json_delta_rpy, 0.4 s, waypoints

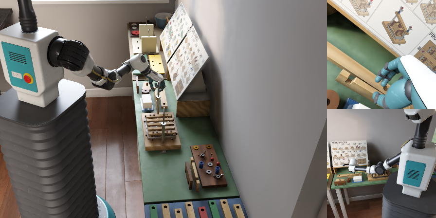R 617 -274 86, 0 0 -100, 51 -86 0, 18, tips 15 31 124, 24 64 126, 6 63 125, -10 40 66, -22 39 59. Base. Camera -1027 -999 1195, 76 31 -57, 40 -92 3

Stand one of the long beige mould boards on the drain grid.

{"arm": {"position": {"x": 1.6, "y": 1.5, "z": -31.4}, "rotation": {"roll": 0.0, "pitch": -0.1, "yaw": 0.0}, "grip": 0.21, "thumb": {"thumb_x": -0.2, "thumb_y": -1.6, "thumb_z": 0.5}, "index": {"index_x": 0.0, "index_y": -0.2, "index_z": -0.1}, "middle": {"middle_x": 0.0, "middle_y": 0.3, "middle_z": 0.2}, "ring": {"ring_x": -0.1, "ring_y": 0.4, "ring_z": 0.0}, "little": {"little_x": 0.2, "little_y": 0.0, "little_z": 0.2}}, "base": {"forward": 0.0, "left": 0.1, "turn_left": 0.0}}
